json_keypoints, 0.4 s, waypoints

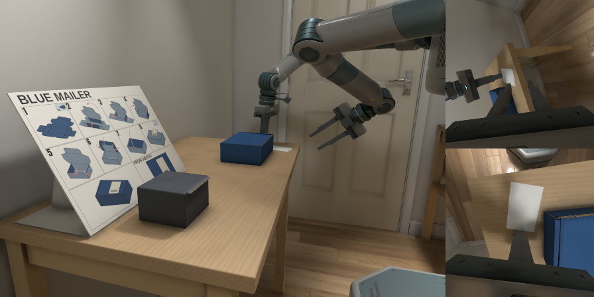R 662 -207 773, 7 -2 -100, 27 96 0, 0. L 443 -146 810, 76 -22 -62, -59 18 -79, 46. Base. Camera 441 1036 1055, 30 -92 -24, -95 -31 0
{"right": {"points": [653.3, -203.8, 892.5, 659.5, -216.2, 772.9, 665.0, -196.9, 772.9]}, "left": {"points": [352.2, -120.2, 884.3, 423.5, -140.6, 784.4, 462.3, -152.4, 836.1]}, "base": [0.0, 0.0, 0.000]}

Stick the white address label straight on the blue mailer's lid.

{"right": {"points": [620.2, -195.1, 889.4, 625.4, -206.7, 769.7, 630.7, -187.4, 769.7]}, "left": {"points": [352.3, -120.3, 884.4, 423.5, -140.7, 784.5, 462.4, -152.4, 836.1]}, "base": [0.1, -0.2, 0.000]}
